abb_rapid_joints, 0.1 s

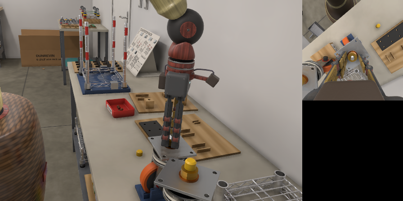R joints 8 10 35 97 0 38 -163, 540 -75 190, -1 0 -100, 43 90 0, 42. Torso joints 248. Base. Camera 337 -684 542, 20 90 -38, 98 -19 7
MoveAbsJ [8.4,9.7,34.9,97.3,0.0,38.1,-163.1], vmax, fine, tool0;
g_MoveTo 42.4;
Set_torso [247.6];
Set_base [0.0,0.0,0.0];

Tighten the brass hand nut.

MoveAbsJ [8.6,9.6,35.0,97.5,0.4,37.8,-163.7], vmax, fine, tool0;
g_MoveTo 24.4;
Set_base [0.1,0.0,0.0];
